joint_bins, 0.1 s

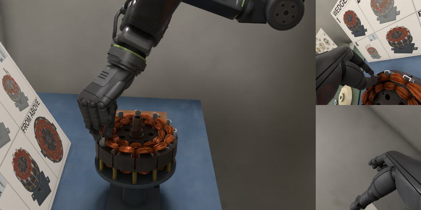R joints 4 0 -7 103 44 -14 50, 587 -84 389, 58 81 12, 81 -59 5, 81, tips 13 -10 103, 18 89 104, 3 90 105, -11 90 102, -24 88 86. L joints 82 39 -126 101 41 -76 124, 480 254 175, -11 10 -99, -74 -67 2, 1, tips 13 -28 105, 14 -46 106, 5 -37 56, -8 -34 50, -18 -34 45. Torso joints 917. Base. Camera 363 899 572, 3 -89 -46, -100 -7 6

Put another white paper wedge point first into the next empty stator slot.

128 128 128 128 128 128 128 255 128 128 128 128 128 128 128 128 128 128 128 128 128 128 128 129 129 128 128 129 128 126 45 128 126 128 128 128 128 128 128 129 128 128 129 128 128 129 128 128 128 128
